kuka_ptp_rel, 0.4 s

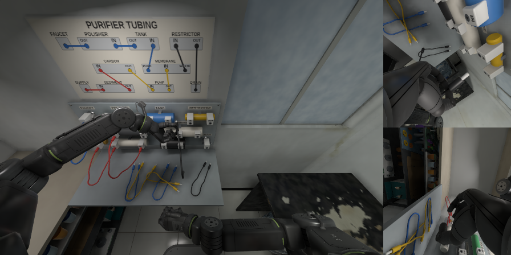R joints 25 33 -91 124 162 36 170, 275 87 148, 70 32 -63, -31 94 12, 15, tips 14 20 91, 14 59 92, 6 37 62, -8 33 55, -18 33 50. L joints 60 51 -61 110 102 -55 144, 500 49 387, 14 -99 0, 0 0 100, 0, tips 15 -30 91, 16 -45 92, 6 -38 52, -8 -36 47, -19 -35 43. Torso joints 851. Base. Head 0 44. Camera 136 1 746, 72 0 -69, 0 -100 0

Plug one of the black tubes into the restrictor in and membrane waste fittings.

R: PTP_REL {A1 3.39, A2 4.17, A3 3.43, A4 -6.97, A5 -8.63, A6 -15.54, A7 -4.59}
R: GRIP(15.1)
L: PTP_REL {A1 -0.06, A2 -0.05, A3 -0.04, A4 -0.04, A5 -0.07, A6 0.06, A7 -0.03}
